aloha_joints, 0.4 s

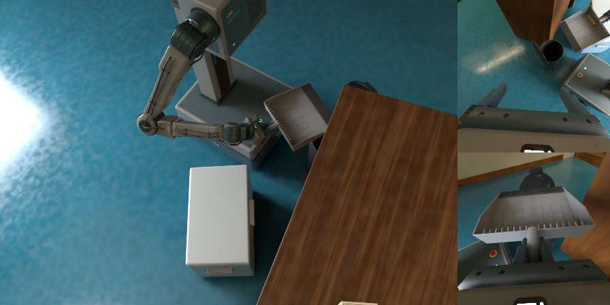R joints -22 34 128 72 -59 -50, 383 -201 604, 39 74 -55, 88 -47 0, 22. L joints 13 112 126 -62 63 -27, 440 386 958, 34 -27 -90, -83 -54 -15, 110. Torso joints 495. Camera 891 -876 2113, -35 29 -89, 80 59 -13
[0.230, 1.950, 2.192, -1.087, 1.098, -0.467, 1.00, -0.380, 0.595, 2.231, 1.262, -1.027, -0.868, 0.20, 0.495]

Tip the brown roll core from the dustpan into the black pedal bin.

[0.229, 1.948, 2.191, -1.089, 1.098, -0.467, 1.00, -0.331, 0.350, 2.177, 0.893, -1.296, -0.842, 0.00, 0.495]
